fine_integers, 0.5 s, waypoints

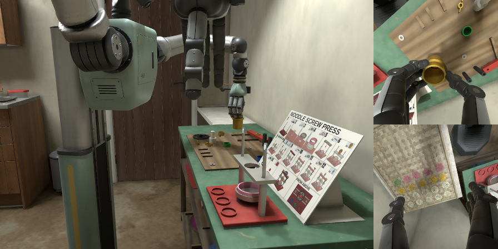R 376 -545 441, 0 0 -100, 0 100 0, 126, tips 0 -75 145, 23 74 147, 0 74 147, -23 74 147. L 459 385 223, -1 1 -100, 36 93 0, 42, tips 0 27 144, 23 -23 146, 0 -32 147, -23 -23 146. Base. Camera 418 -942 469, -15 96 -22, 99 15 -1
37615,-54454,44089,-1,-31385,13,12610,0,-7531,14509,2303,7363,14674,0,7364,14674,-2303,7364,14674,45909,38523,22253,-5784,-30784,-79,4167,0,2697,14410,2303,-2254,14569,0,-3240,14715,-2303,-2283,14559,0,0,0

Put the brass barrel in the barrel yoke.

37584,-54573,44012,1,-31391,-9,12610,0,-7528,14510,2303,7360,14675,0,7360,14675,-2303,7360,14675,48866,20289,29043,-8799,-30091,28,2693,0,1104,13910,2303,-1824,14453,0,-1421,14308,-2303,-1953,14458,-14,14,5
